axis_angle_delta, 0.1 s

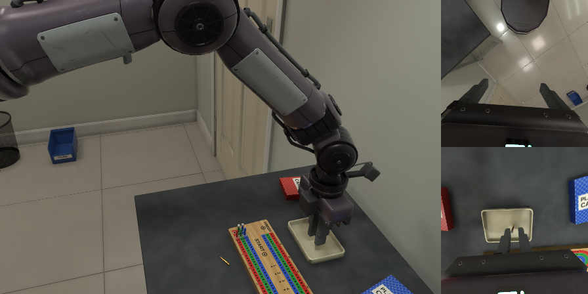R 413 -640 37, 0 -1 -100, -70 -71 1, 16. L 507 -70 291, 0 0 -100, 0 100 0, 110. Camera -155 -700 607, 75 37 -55, 44 -90 1

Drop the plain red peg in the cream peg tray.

right position: -0.2 0.6 1.2; rotation: -0.23 -0.07 -0.97 0.2
left position: 0.0 0.0 0.0; rotation: -0.69 -0.71 0.11 0.1
